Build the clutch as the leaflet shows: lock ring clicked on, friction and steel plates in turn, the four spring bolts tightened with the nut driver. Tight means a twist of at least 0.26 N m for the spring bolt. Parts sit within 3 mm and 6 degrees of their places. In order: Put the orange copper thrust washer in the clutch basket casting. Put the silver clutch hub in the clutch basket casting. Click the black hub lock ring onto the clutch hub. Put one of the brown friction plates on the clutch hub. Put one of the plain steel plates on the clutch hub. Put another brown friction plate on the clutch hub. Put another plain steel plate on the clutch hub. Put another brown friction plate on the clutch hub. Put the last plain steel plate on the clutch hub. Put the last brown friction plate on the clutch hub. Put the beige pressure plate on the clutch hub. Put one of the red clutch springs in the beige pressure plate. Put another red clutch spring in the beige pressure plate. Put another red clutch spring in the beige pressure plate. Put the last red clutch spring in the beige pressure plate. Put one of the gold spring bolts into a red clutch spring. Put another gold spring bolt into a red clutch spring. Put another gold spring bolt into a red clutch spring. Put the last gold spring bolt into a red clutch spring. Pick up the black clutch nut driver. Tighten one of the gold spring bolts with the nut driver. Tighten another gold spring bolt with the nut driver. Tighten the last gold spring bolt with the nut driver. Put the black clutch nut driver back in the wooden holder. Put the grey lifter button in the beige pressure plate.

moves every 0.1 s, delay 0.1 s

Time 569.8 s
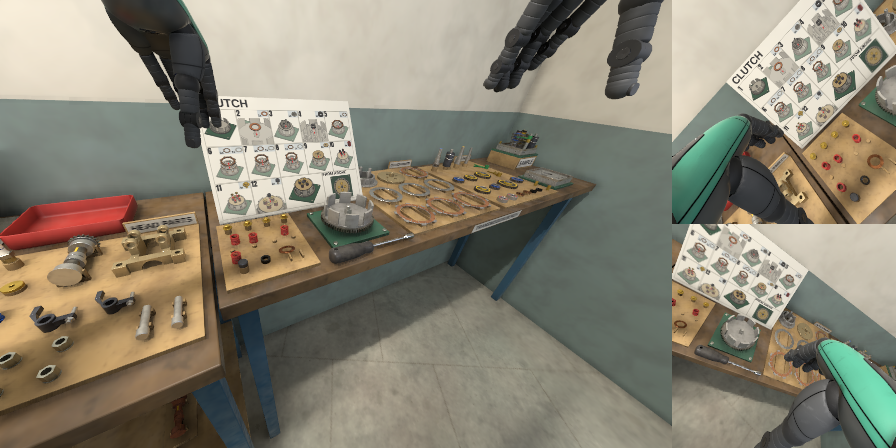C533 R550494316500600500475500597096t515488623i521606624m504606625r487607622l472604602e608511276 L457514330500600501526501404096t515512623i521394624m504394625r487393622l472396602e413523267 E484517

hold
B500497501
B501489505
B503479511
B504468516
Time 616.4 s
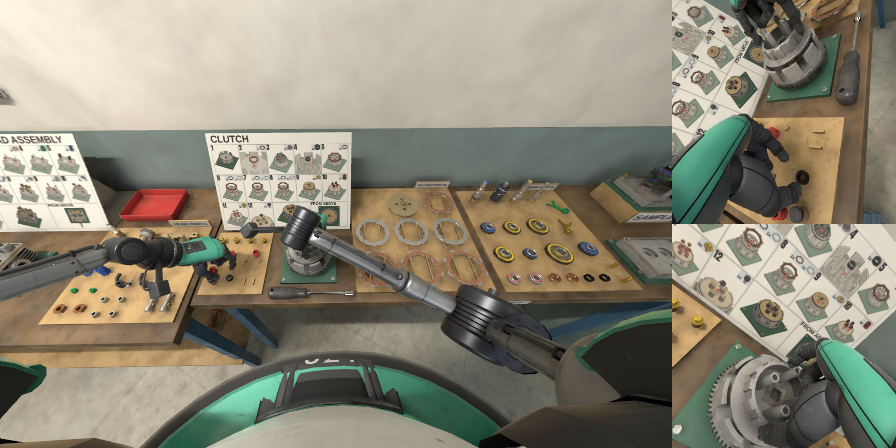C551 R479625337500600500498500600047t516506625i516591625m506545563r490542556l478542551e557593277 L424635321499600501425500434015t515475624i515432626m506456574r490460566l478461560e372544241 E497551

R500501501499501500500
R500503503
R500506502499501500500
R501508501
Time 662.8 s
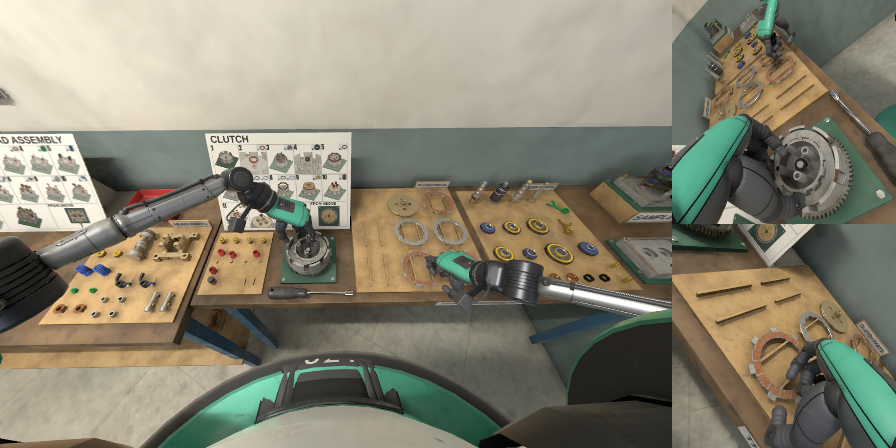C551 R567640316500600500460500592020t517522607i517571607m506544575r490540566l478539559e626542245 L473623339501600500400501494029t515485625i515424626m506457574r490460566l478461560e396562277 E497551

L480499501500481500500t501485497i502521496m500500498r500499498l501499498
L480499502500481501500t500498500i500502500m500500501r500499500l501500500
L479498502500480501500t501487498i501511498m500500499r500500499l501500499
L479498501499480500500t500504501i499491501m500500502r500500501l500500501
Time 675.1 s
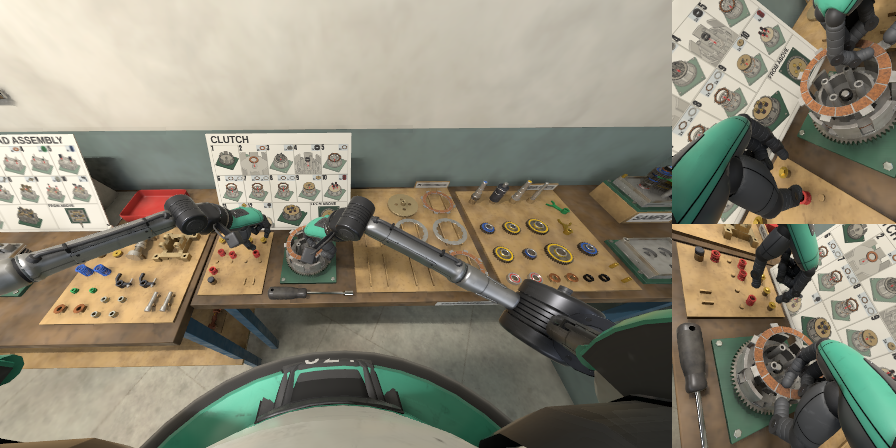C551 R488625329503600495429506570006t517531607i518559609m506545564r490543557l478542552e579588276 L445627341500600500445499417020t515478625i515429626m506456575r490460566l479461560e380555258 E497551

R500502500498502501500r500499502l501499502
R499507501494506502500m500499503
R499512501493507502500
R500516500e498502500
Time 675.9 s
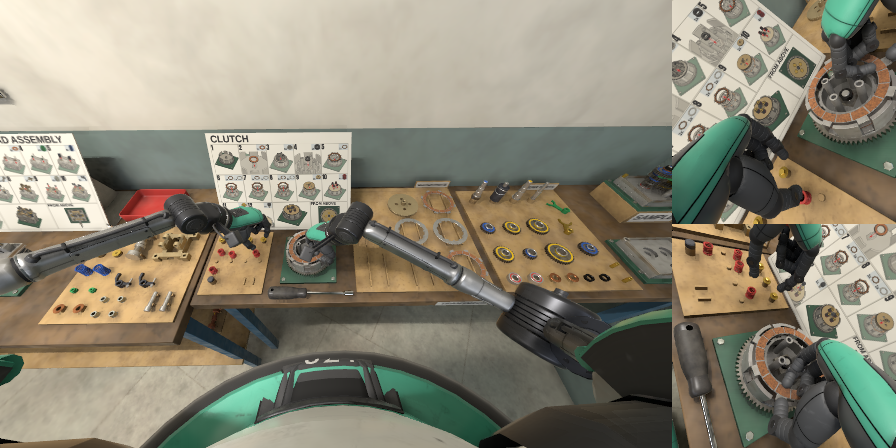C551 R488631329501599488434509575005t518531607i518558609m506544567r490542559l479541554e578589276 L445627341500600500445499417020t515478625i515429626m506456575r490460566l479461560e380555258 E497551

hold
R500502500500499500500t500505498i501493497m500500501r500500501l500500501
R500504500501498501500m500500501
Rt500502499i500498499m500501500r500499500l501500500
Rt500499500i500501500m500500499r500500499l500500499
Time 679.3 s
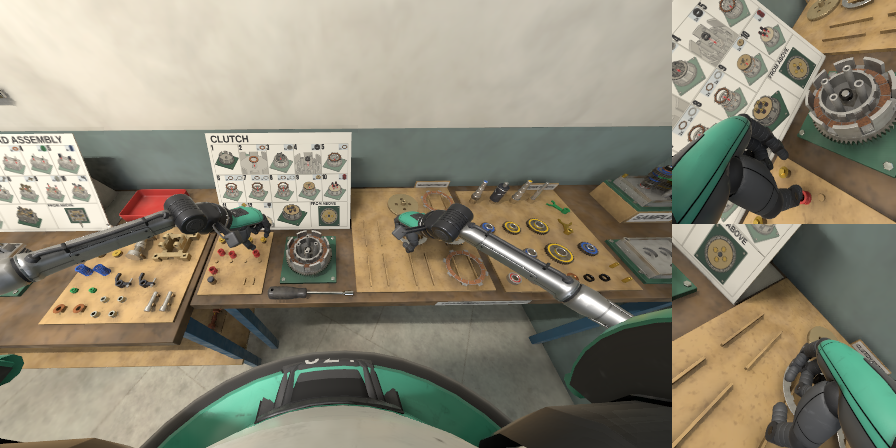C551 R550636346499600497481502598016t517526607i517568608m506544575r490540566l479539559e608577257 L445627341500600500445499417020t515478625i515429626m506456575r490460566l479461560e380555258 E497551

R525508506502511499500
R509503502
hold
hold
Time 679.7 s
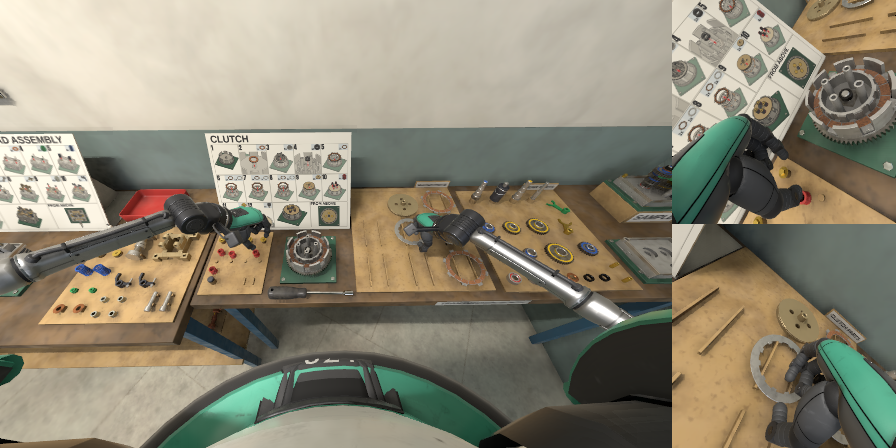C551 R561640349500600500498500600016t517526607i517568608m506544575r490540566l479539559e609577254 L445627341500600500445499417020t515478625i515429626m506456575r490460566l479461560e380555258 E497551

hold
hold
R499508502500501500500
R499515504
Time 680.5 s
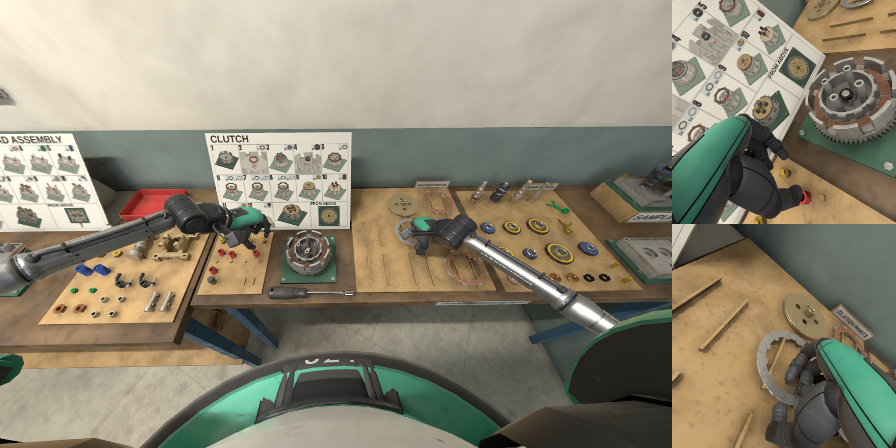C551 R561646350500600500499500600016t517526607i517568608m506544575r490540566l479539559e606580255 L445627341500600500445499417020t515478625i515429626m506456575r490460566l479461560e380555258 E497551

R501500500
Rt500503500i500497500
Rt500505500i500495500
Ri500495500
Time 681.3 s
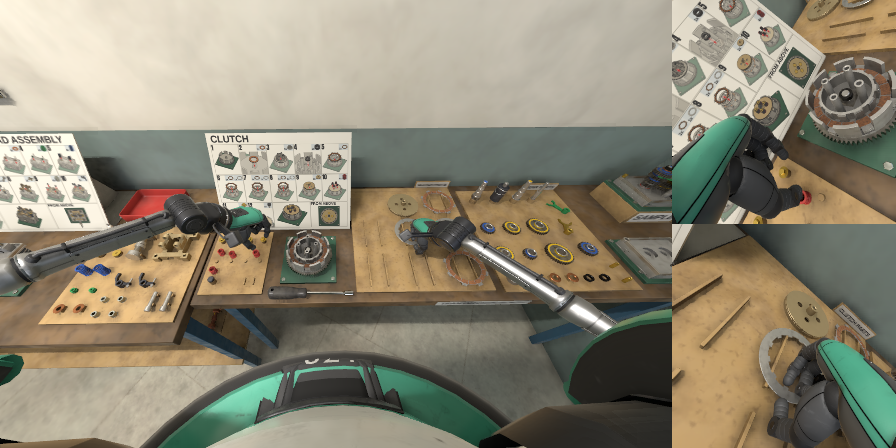C551 R561647350500600500499500600006t517531607i518561609m506543574r490540566l479539559e606580255 L445627341500600500445499417020t515478625i515429626m506456575r490460566l479461560e380555258 E497551

Rt500503500i500494500
R500499500t500501500i500498499
R500495500t501502498i501497497m500500499r500500499
R500490500t501505497i502494496m500500497r500500497l500500498
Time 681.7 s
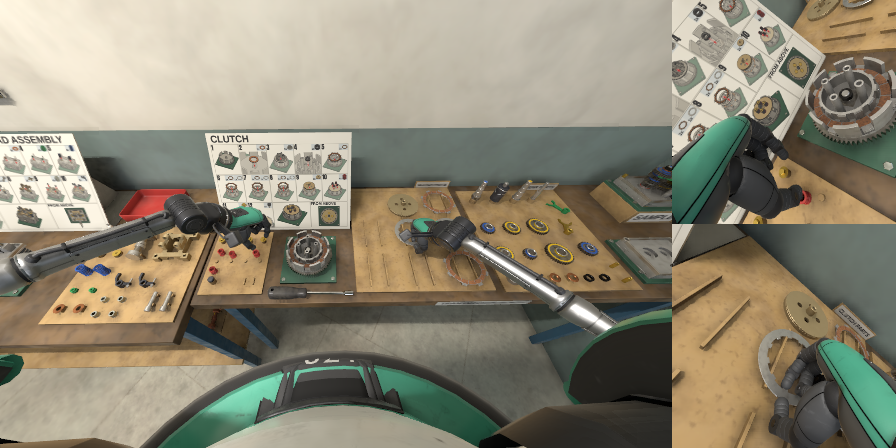C551 R561647350500600500499500600004t517532607i518558610m506543574r490540566l479539559e606580255 L445627341500600500445499417020t515478625i515429626m506456575r490460566l479461560e380555258 E497551

R500481500503500500500t501503498i501496497
R500476499506500500500t500502499m500500497r500500497l501500497e510490495
R499483498505500500500m501500497r500500497e508492496
R500494499i501495497m501500497l501501498
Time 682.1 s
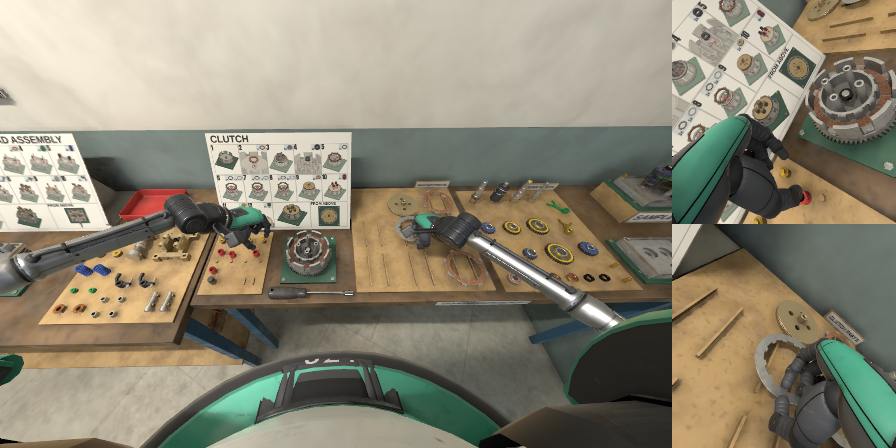C551 R561640350500600504499496600002t518533606i519558608m506543571r490540563l479540557e609577254 L445627341500600499445499417020t515478625i515429626m506456575r490460566l479461560e380555258 E497551

Rt500502498i501494496m500500497r500501497l500500498
hold
Rt500503498m500500497r500501498l500500498
hold
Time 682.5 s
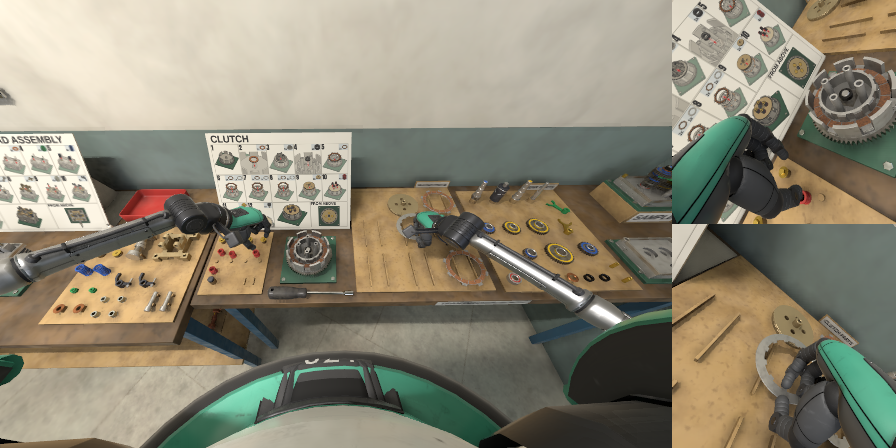C551 R561638350500600506499494600002t518534606i519558608m506543568r490541560l479540555e609577253 L445627341500600500445499417020t515478625i515429626m506456575r490460566l479461560e380555258 E497551

R491493498t500504498i502493496m500500497r500501498l500501498
R476482494499498500500
R466478492499494500500
R466482492499488500500m500501498r499501498l500501498
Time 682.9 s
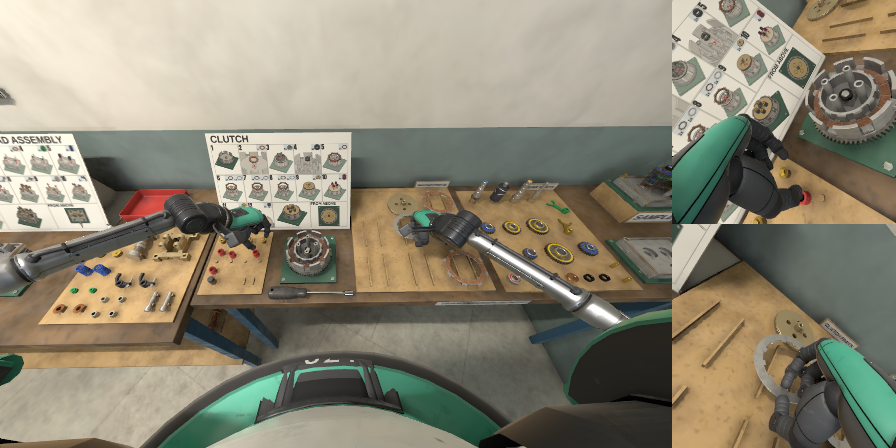C551 R556635349500600506498494600002t518534606i520558609m506543565r490542558l478541553e608577254 L445627341499600500445499417020t515478625i515429626m506456575r490460566l479461560e380555258 E497551

R469487493499483500500
R471489493499481500500
R472489493498481500500
R472489493498482500500
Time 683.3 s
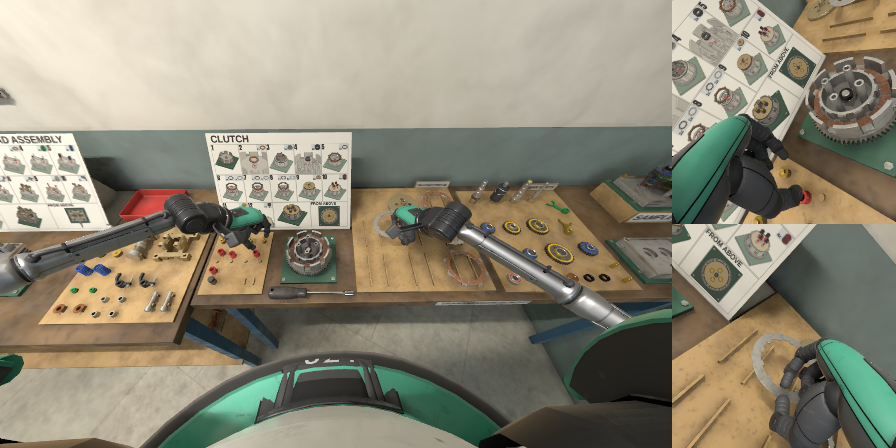C551 R543629346500600504476496597002t518534606i520558609m506544563r490543556l478542551e608577258 L445627341500600500445499417020t515478625i515429626m506456575r490460566l479461560e380555258 E497551

R469491492499482500500
R467492492499482500500
R465494492499482500500
R462496491499482500500
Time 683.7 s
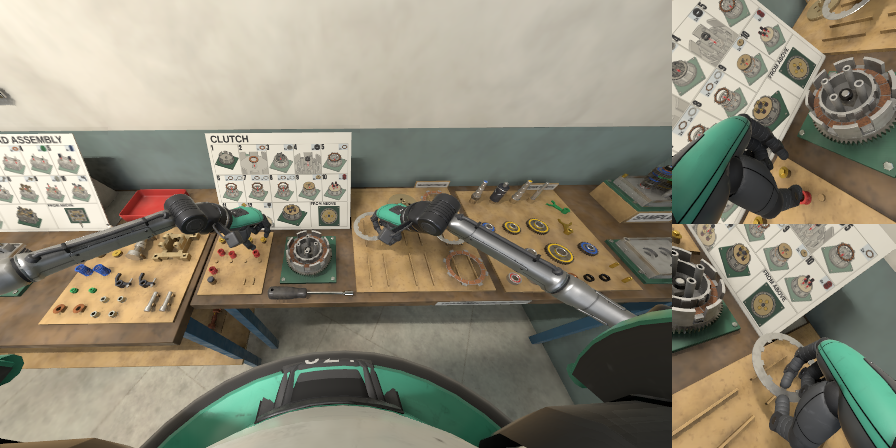C551 R530625343500600502451498587002t518534606i520558609m506544563r490543556l478542551e605577263 L445627341500600500445499417020t515478625i515429626m506456575r490460566l479461560e380555258 E497551

R458498490499481500500
R457499490499481500500
R458499490499482500500
R458499490499482500500t501503499i500492495m500501500
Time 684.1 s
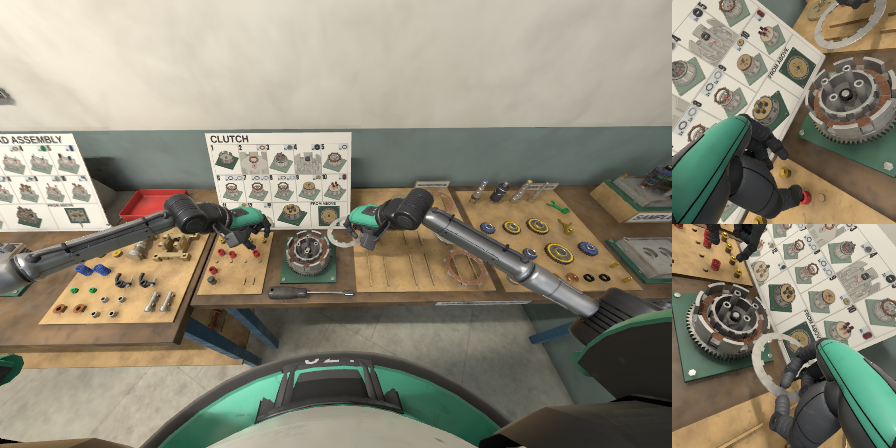C551 R510624338500600501427500568002t518534606i520558609m506544563r490543556l478542551e595581272 L445627341499600500445499417020t515478625i515429626m506456575r490460566l479461560e380555258 E497551

R456501490499484500500
R455503490499487500500
R465503492499491500500
R483501496t500500499i501496497m500499501r500500501l500500501
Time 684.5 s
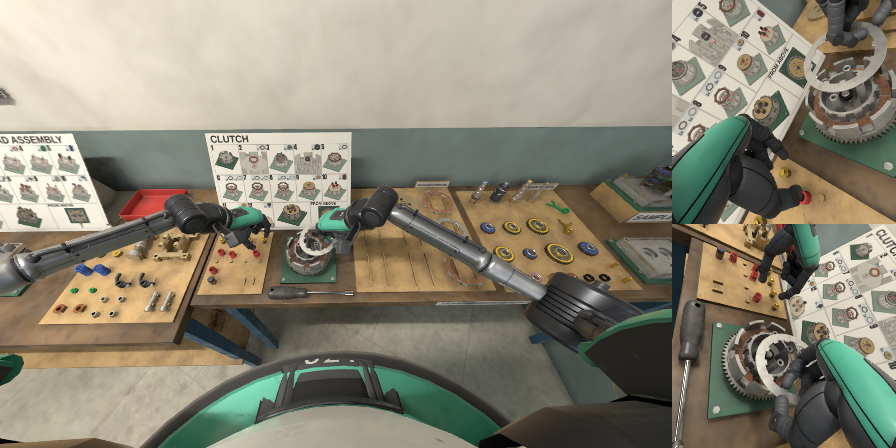C551 R494625334501600499415501552003t518534606i518557608m506545563r490543556l478542551e585584278 L445627341499600500445499417020t515478625i515429626m506456575r490460566l479461560e380555258 E497551

R496499498m500499503r500500502l501499502
hold
Rm500500503r500499503l501499502
hold
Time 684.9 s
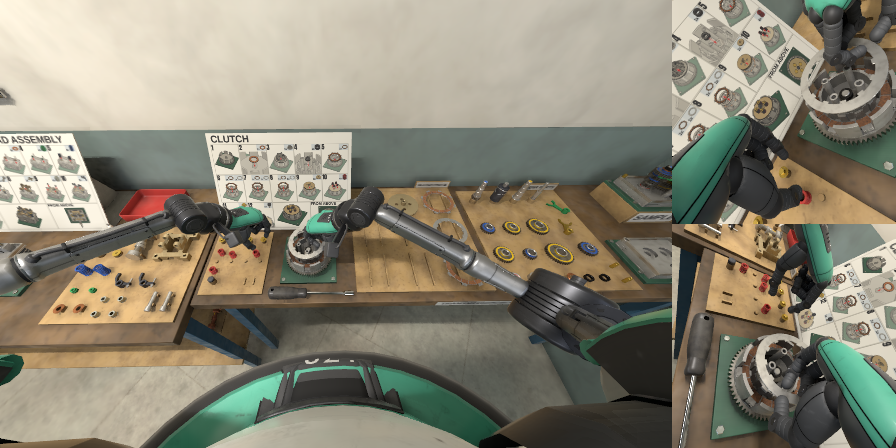C551 R489625333501600499413502549003t518533606i519557608m506544565r490542558l478541552e582584279 L445627341500600500445499417020t515478625i515429626m506456575r490460566l479461560e380555258 E497551

R500501501
R499505501496499501500
R499510502492497503500e497497505
R499513502
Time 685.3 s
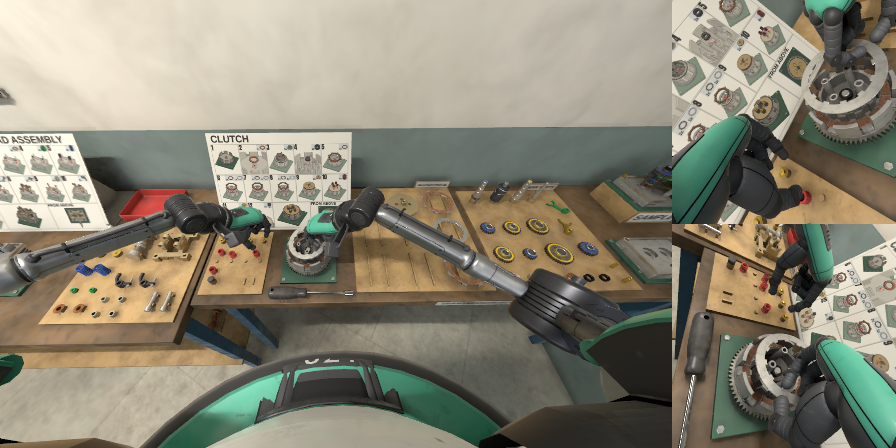C551 R489626333501600496413502549003t518533606i519557608m506544566r490541559l478540554e582584279 L445627341500600500445499417020t515478625i515429626m506456575r490460566l479461560e380555258 E497551

R500515501498499501500
R500510499
hold
hold
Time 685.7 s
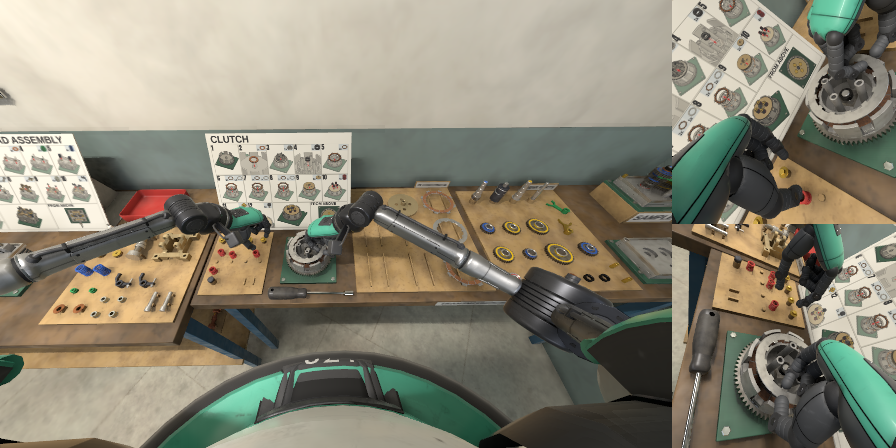C551 R489631333499600491412503547003t518533606i519557608m506544566r490541560l478540554e581584280 L445627341500600500445499417020t515478625i515429626m506456575r490460566l479461560e380555258 E497551

hold
hold
hold
R500502500t499500500m500499502r500500501l500500502
R500503499501501501500m500500502l500500501
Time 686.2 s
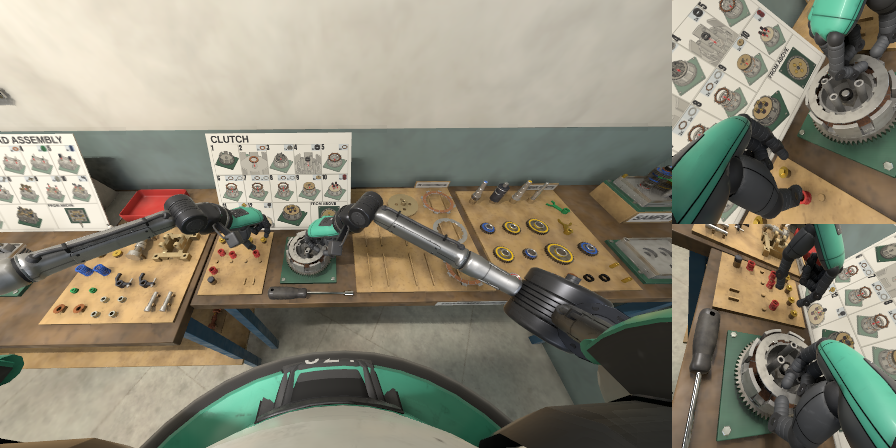C551 R489632333499600491412503547003t518533606i519557608m506544567r490541560l478540554e581584280 L445627341500600500445499417020t515478625i515429626m506456575r490460566l479461560e380555258 E497551

R500503499t500501500i500499499m500500501
Rt501500500i500501500m500501499r500500499l500500499
Rt501498500i500502500
Rt500497500i500502500
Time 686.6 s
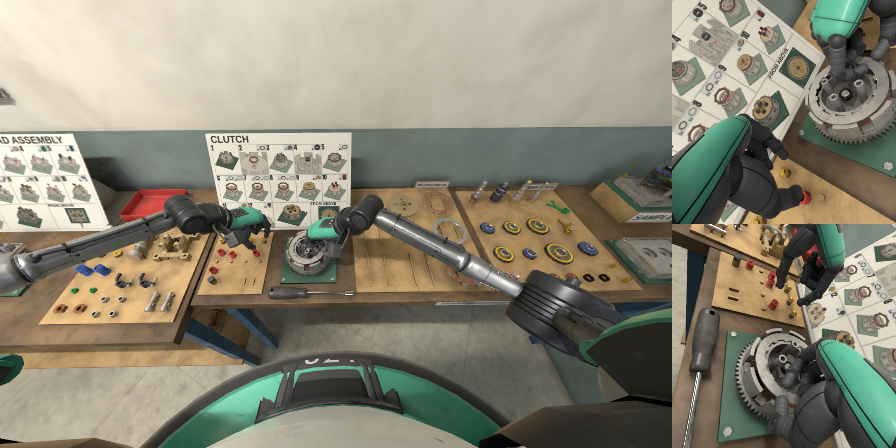C551 R489632333498600492412502547003t519533606i519558608m506545568r490541560l478540554e581585279 L445627341500600500445499417020t515478625i515429626m506456575r490460566l479461560e380555258 E497551

Rt500496500i500502500
Rt499496500i499504500
Rt500499500i500505500m500500499
Ri500503500
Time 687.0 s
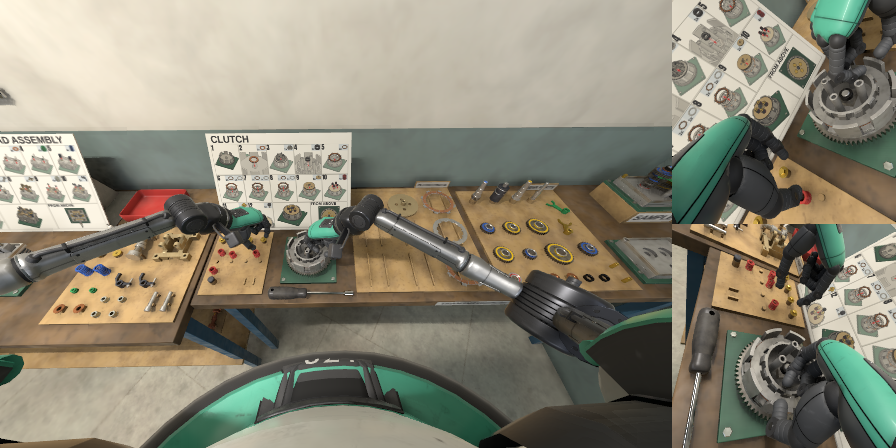C551 R489632333498600492412502547011t518528606i518562608m506545567r490541559l478540554e581585279 L445627341500600500445499417020t515478625i515429626m506456575r490460566l479461560e380555258 E497551

hold
Ri500499500m500499500
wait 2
R509486499t499495500i499507499m500499502r500500502l501500502
R520474497t499494501i499508500m500499506l501499503
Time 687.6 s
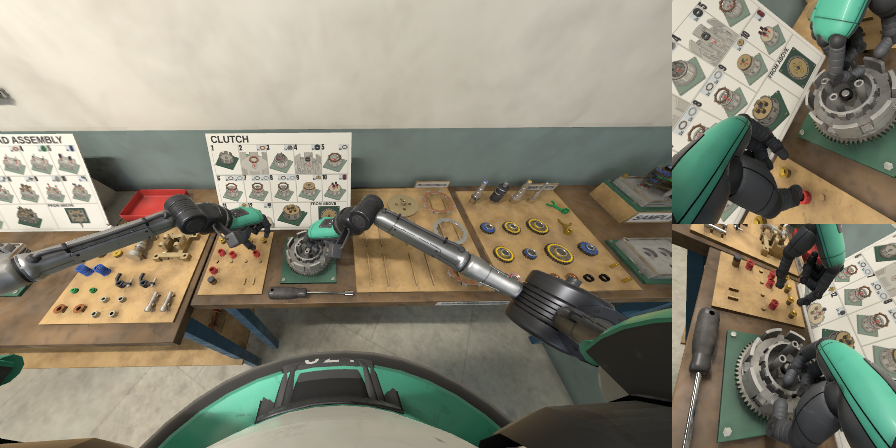C551 R489632333498600492412502547010t519529606i518563608m506544567r490541559l478540554e581585279 L445627341500600500445499417020t515478625i515429626m506456575r490460566l479461560e380555258 E497551

R535479495m500500506
R548493492t499497500i499503500m500500505r500500502l501499503
R555501492500501500500t499499500r500500502l500500502
R556503492500503500500r500500502
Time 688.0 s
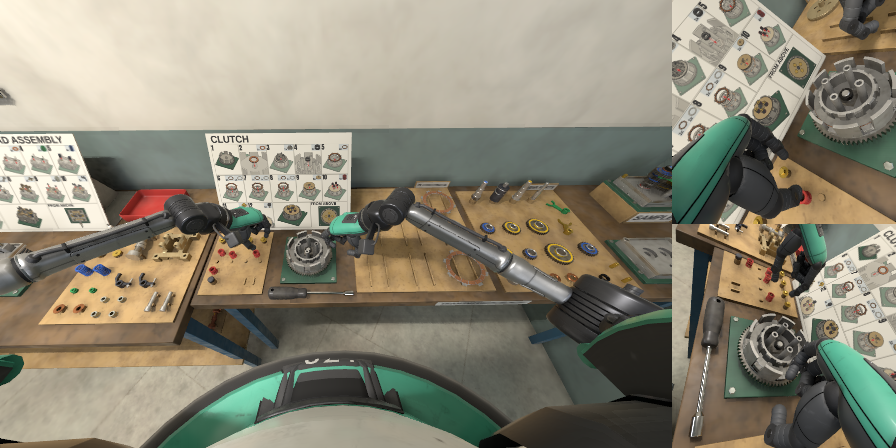C551 R505625331498600493412501548019t517523606i517571608m506543573r490541562l479539557e593581275 L445627341500600500445499417020t515478625i515429626m506456575r490460566l479461560e380555258 E497551

R555505491500507499500r500500502l500500502
R555507491500511499500
R555508491500512499500
R555509491501512499500r500499501
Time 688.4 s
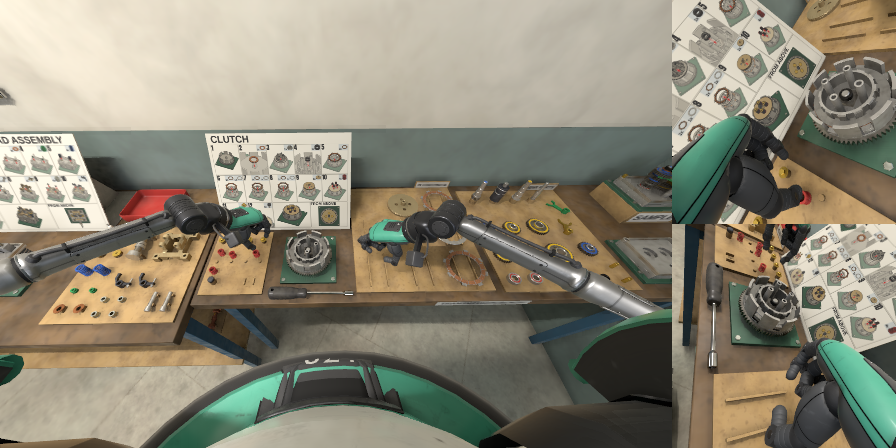C551 R529628327498600494418501558019t517523607i517571608m506543574r490541565l479539560e610571262 L445627341500600500445499417020t515478625i515429626m506456575r490460566l479461560e380555258 E497551

R554510492501512499500
R555510492501513499500r500499501
R555509492501513499500
R554509491501512499500
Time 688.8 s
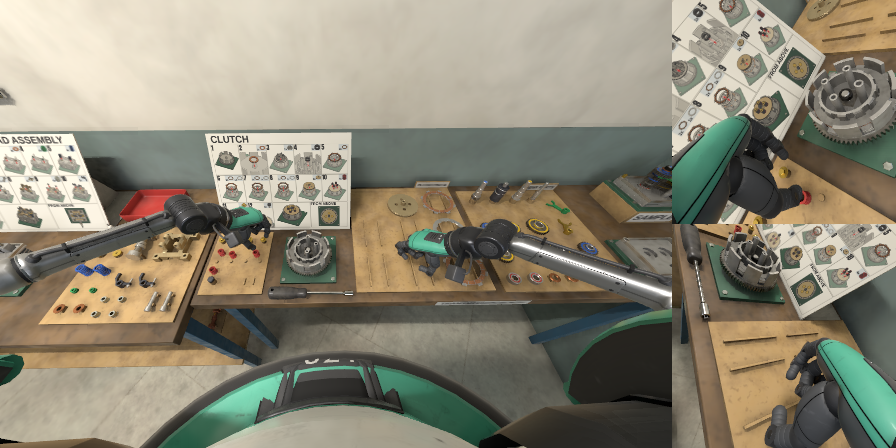C551 R553632324498600496430501572019t517523607i517571608m506543574r490540566l479539560e622555251 L445627341500600500445499417020t515478625i515429626m506456575r490460566l479461560e380555258 E497551

R555509492501512498500
R555509491501512498500
R555509492501513499500
R555509492501513499500
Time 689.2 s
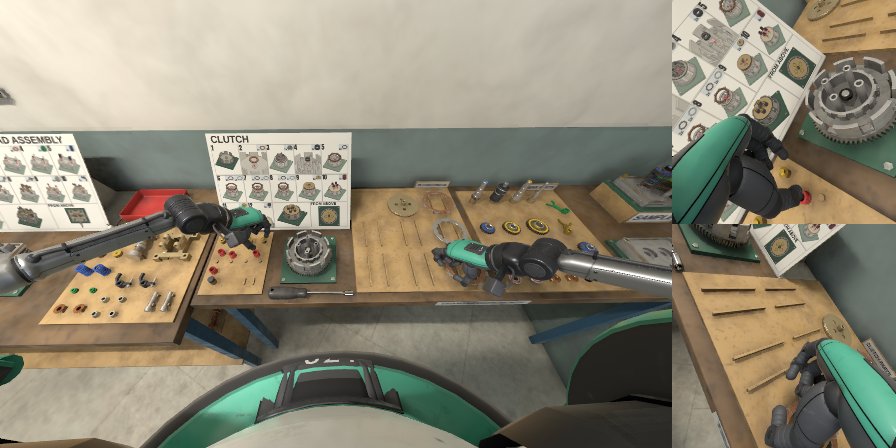C551 R579636320499600499446501584019t517523607i517571608m506543574r490540566l479539560e627533247 L445627341500600500445499417020t515478625i515429626m506456575r490460566l479461560e380555258 E497551

R555509491501512499500
R551509491501511499500
R533505495501507499500
R512502499500503499500
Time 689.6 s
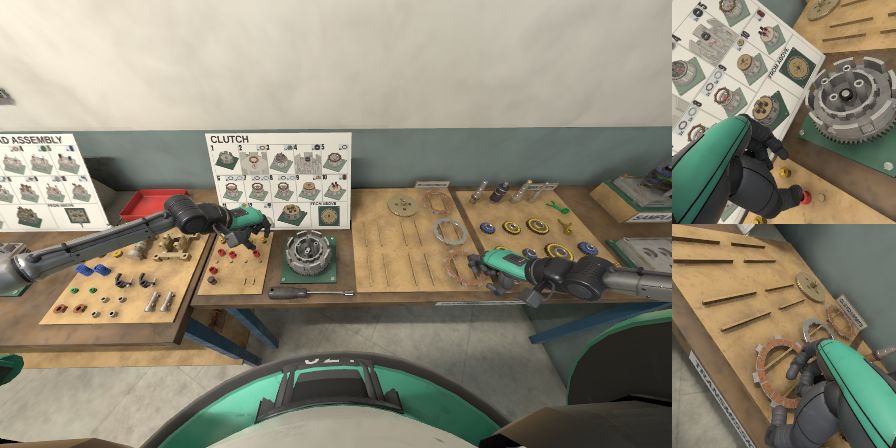C551 R598640317499600500459500591019t517523607i517571608m506543574r490540566l479539560e627526246 L445627341500600500445499417020t515478625i515429626m506456575r490460566l479461560e380555258 E497551

hold
R499500500
hold
R500500501
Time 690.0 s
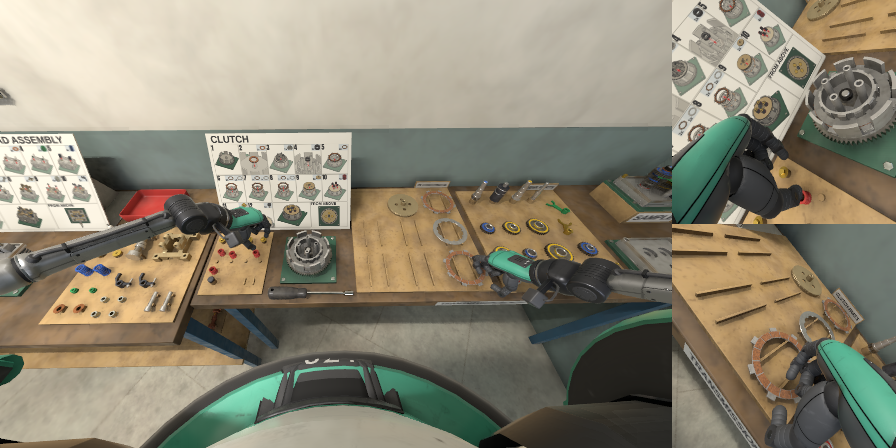C551 R599640317500600500460500592019t517523607i517571608m506543574r490540566l479539560e627526246 L445627341500600500445499417020t515478625i515429626m506456575r490460566l479461560e380555258 E497551

R498507503
R497513504
R497515503
R499513502
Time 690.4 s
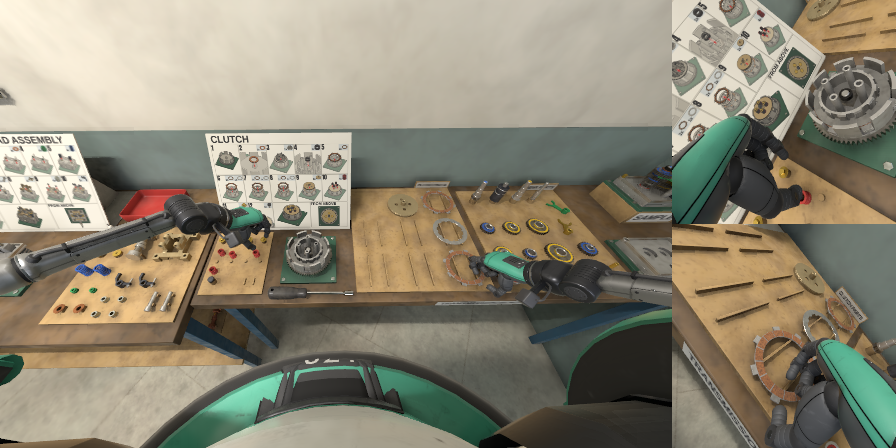C551 R598644318500600500460500592019t517523607i517571608m506543574r490540566l479539560e627531246 L445627341500600500445499417020t515478625i515429626m506456575r490460566l479461560e380555258 E497551

R500508501
hold
hold
Rt500503500i500497500
Rt501505500i501495500
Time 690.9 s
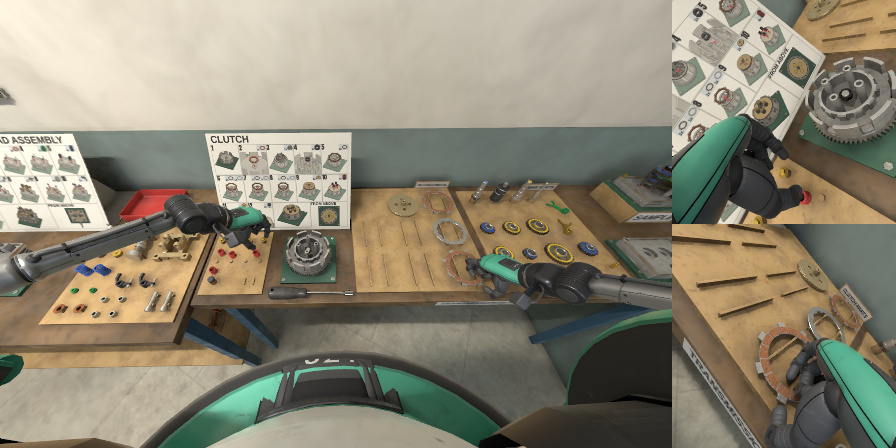C551 R598646318500600500460500592019t517523607i517571608m506543574r490540566l479539560e627534246 L445627341500600500445499417020t515478625i515429626m506456575r490460566l479461560e380555258 E497551

hold
Ri501495500
Rt500502500i500495500
Ri500495500
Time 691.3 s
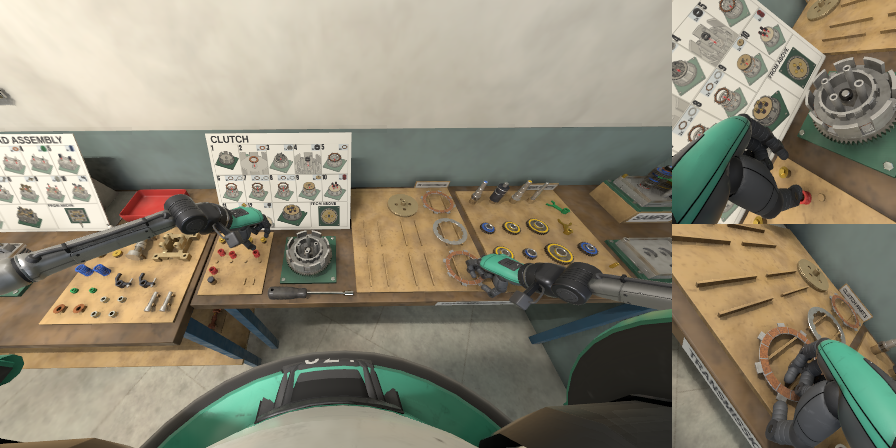C551 R598646318500600500460500592011t518528607i518564608m506543574r490540566l479539560e627534246 L445627341500600500445499417020t515478625i515429626m506456575r490460566l479461560e380555258 E497551

Rt500502500i500495500
Rt500503500i501495500
Rt500504500i501495500
Rt500504500i501495500
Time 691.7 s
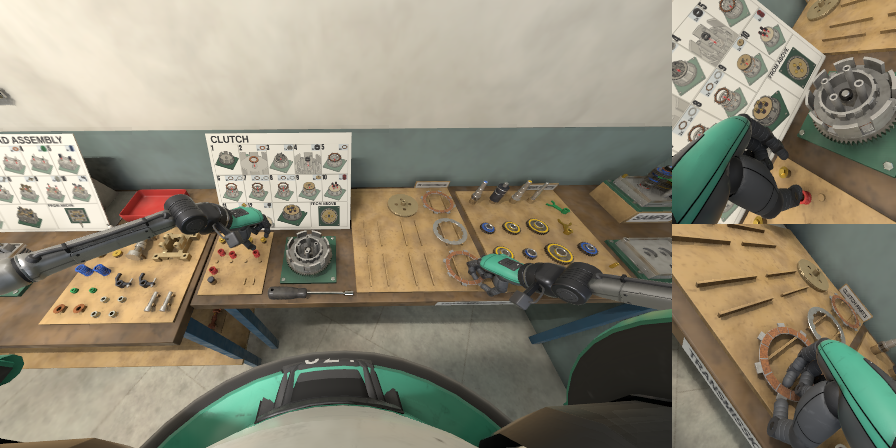C551 R598646318500600500460500592006t517530607i518560608m506543574r490540566l479539560e627534246 L445627341500600500445499417020t515478625i515429626m506456575r490460566l479461560e380555258 E497551

Rt500501499i500498499
Rt500503497i500496497m500500498r500500498l500500498
R500500500t501505496i501495496m500500497r500500497l501500497
R501496500t501505497m500500497
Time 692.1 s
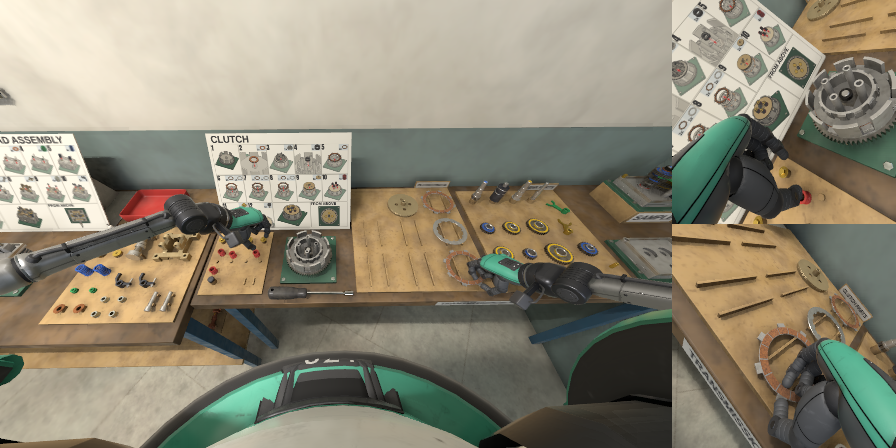C551 R598646318500600500460500592006t517531607i518560608m506543573r490540565l478539559e627534246 L445627341500600500445499417020t515478625i515429626m506456575r490460566l479461560e380555258 E497551

R501490500m500500497r500500497l501501497
R500481500501500500500m500500497r500500497
R499476499502500501500m500500497l501500498
R500483499m500500497r500500497l500500498
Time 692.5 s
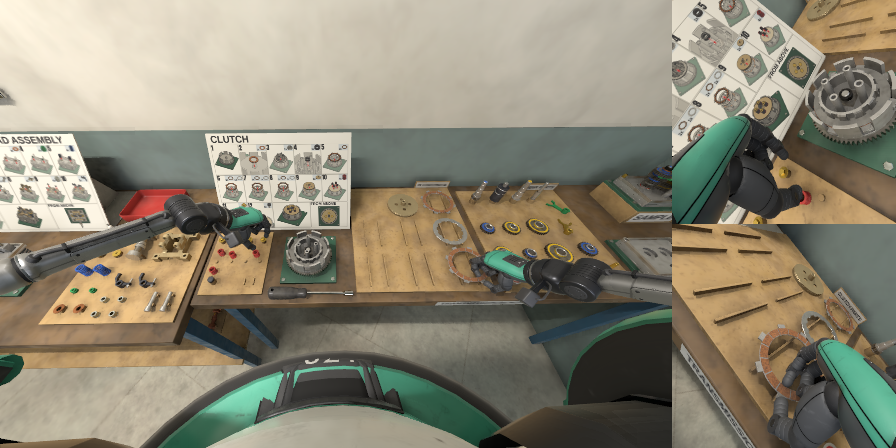C551 R598641318500600501460499592005t518532607i518560608m506543569r490540561l479540555e627529246 L445627341500600500445499417020t515478625i515429626m506456575r490460566l479461560e380555258 E497551

R500494499
Rm500500497r500501497l500500498
hold
R497498500m500501497r500501498l500501498
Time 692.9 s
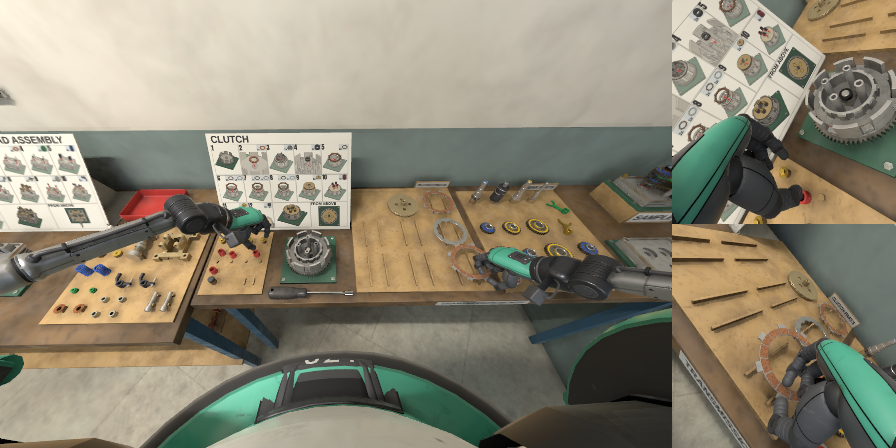C551 R598638318499600502460498592005t518532607i518560608m506543565r490541558l479540553e627525245 L445627341500600500445499417020t515478625i515429626m506456575r490460566l479461560e380555258 E497551

R481489502499500500500
R463481504498499499500
R452482506499498499500m500501499r500501499l500501499
R449488506499496499500
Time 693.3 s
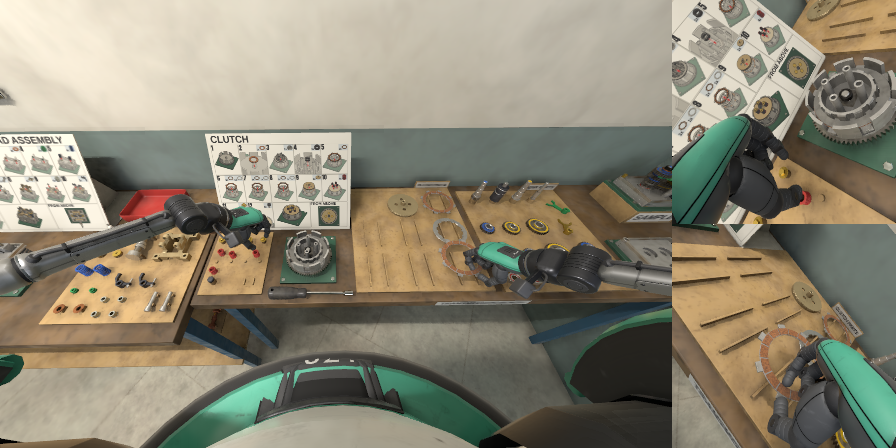C551 R585632320500600500459500591006t518532607i518560608m506544563r490541557l478541552e627527244 L445627341500600500445499417020t515478625i515429626m506456575r490460566l479461560e380555258 E497551

R448492506499495500500
R448492505499495500500t499503498r499502499
R448492506500495500500
R448492506500495500500
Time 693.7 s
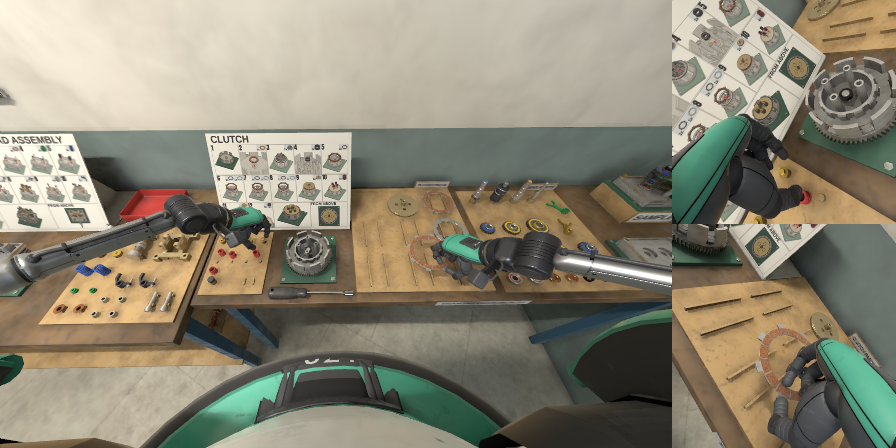C551 R566629321501600499453502588006t518532607i518560608m506545563r490543556l478541551e627535247 L445627341499600500445499417020t515478625i515429626m506456575r490460566l479461560e380555258 E497551

R448492505500495500500
R448492505500495500500
R448493506499495500500
R448493506499495500500
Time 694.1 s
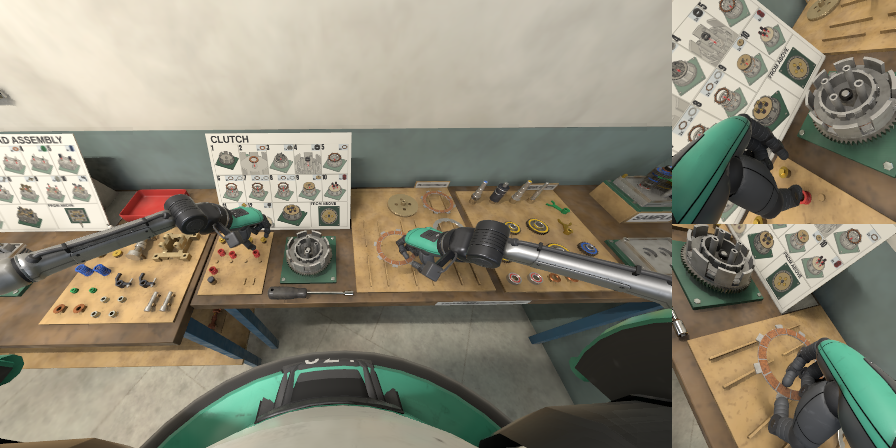C551 R544626324501600498447502585006t518532607i518560608m506545563r490543556l478542551e623551254 L445627341499600500445499417020t515478625i515429626m506456575r490460566l479461560e380555258 E497551

R448495505500494500500
R448496505500493499500
R448498506499493499500
R447499506499492500500
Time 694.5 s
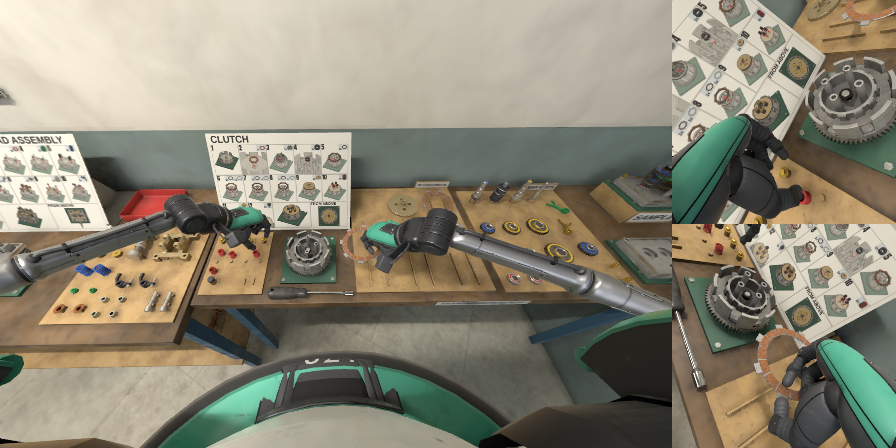C551 R521624326502600497440504580006t518532607i518560608m506545563r490543556l478542551e612567265 L445627341499600500445499417020t515478625i515429626m506456575r490460566l479461560e380555258 E497551

R447500506499492500500
R448500505500492500500
R448501506500494500500
R452503505500496500500e459510523
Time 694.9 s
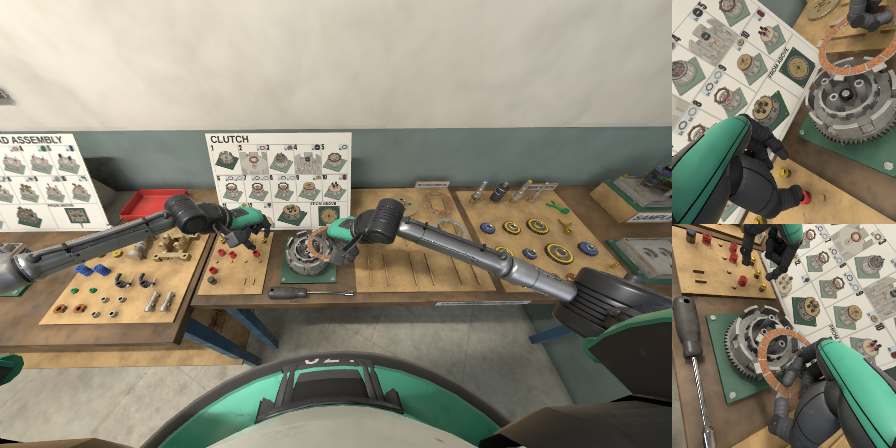C551 R499624328503600496431505572006t518532607i518560608m506545563r490543556l478542551e594578277 L445627341499600500445499417020t515478625i515429626m506456575r490460566l479461560e380555258 E497551

R470502503500497500500
R490500501
hold
hold
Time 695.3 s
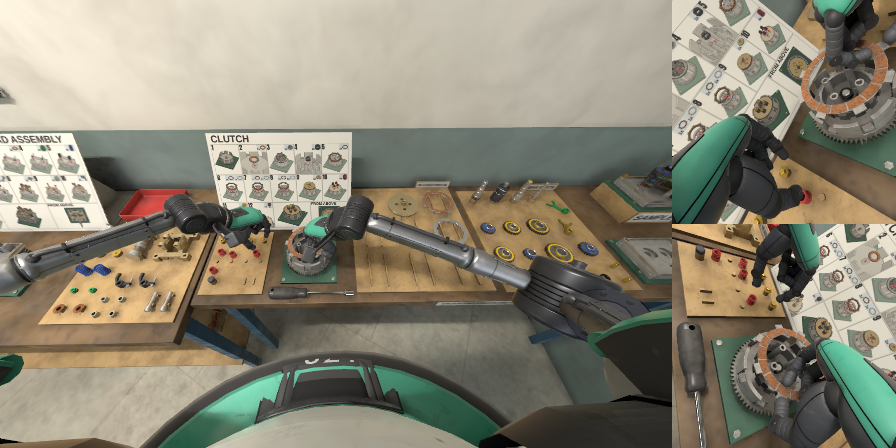C551 R489625329504600495429506570006t518532607i518560608m506545563r490543556l478542551e583580283 L446627341500600499445499417020t515478625i515429626m506456575r490460566l479461560e381555258 E497551

hold
hold
R498506500
R498513499501501501500
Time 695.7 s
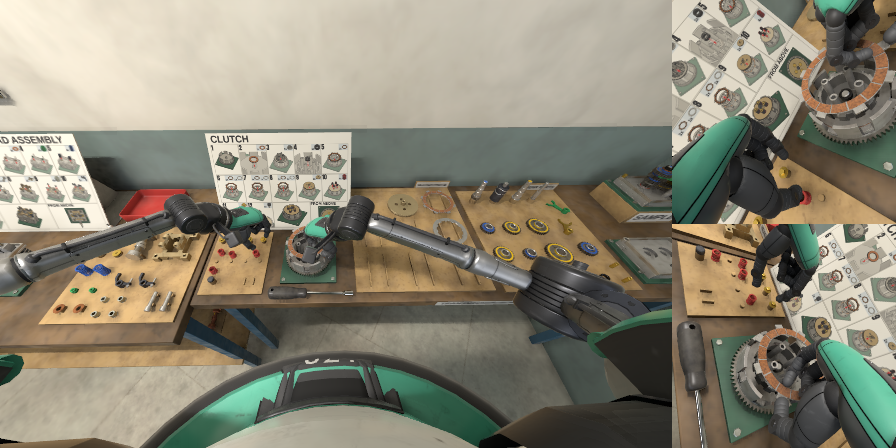C551 R488626330503600495429506570006t518532607i518560608m506545563r490543556l478542551e583581283 L445627341500600500445499417020t515478625i515429626m506456575r490460566l479461560e380555258 E497551

R499515499
R500514499
R500508499
hold
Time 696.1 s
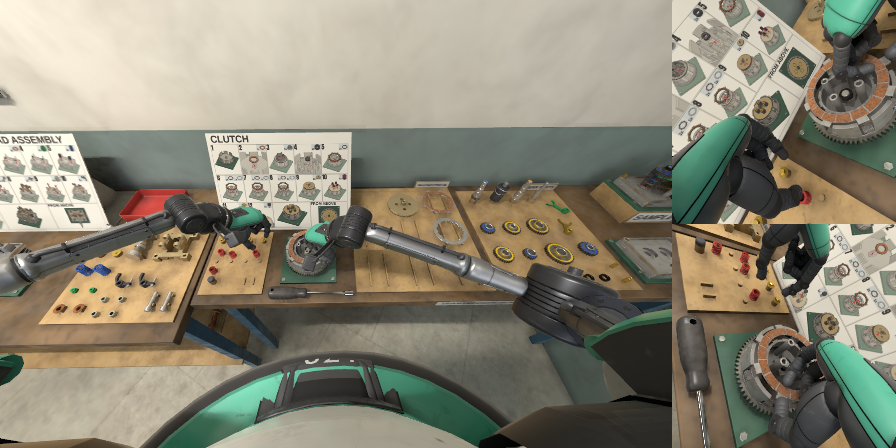C551 R488631329503600496429505571006t518532607i518560608m506545563r490543556l478542551e583582281 L445627341500600500445499417020t515478625i515429626m506456575r490460566l479461560e380555258 E497551

hold
R500500500
Rt500505497i501491494m500500501r500500501
R500501500t501513494i503484490m500499502r500499502l501500501
R500502500i503485491m500500501r500499501
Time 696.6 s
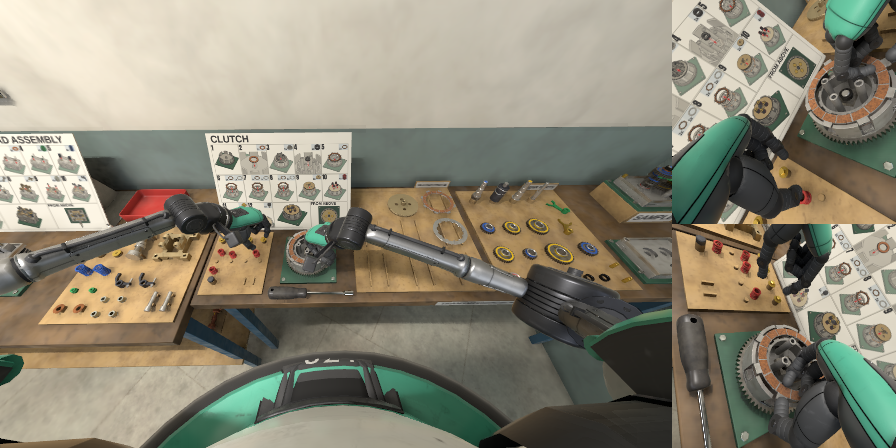C551 R488631329503600496429505571006t517532607i518560608m506545563r490543556l478542551e583583281 L445627341500600500445499417020t515478625i515429626m506456575r490460566l479461560e380555258 E497551

Rt500505498i501495498l500500501
Rt500500499i500501500m500501499r500501499l500500499
Rt500499499i500502500m500500499
Rt500497500i500503500r500501499l500500499
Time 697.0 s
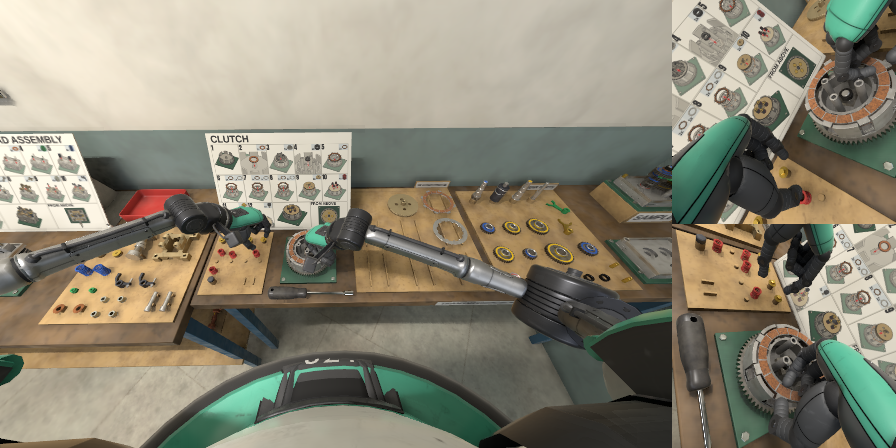C551 R488632329503600496429505571007t517531607i518561608m506545563r490543556l478541551e583583281 L445627341500600500445499417020t515478625i515429626m506456575r490460566l479461560e380555258 E497551

Rt500496500i500505500m500499501r500499500l500500501
Rt500496500i499506500m500499505r500499502l500500503
Rm500498507r500497504l501499503
Rm500499507r500498507l501498505
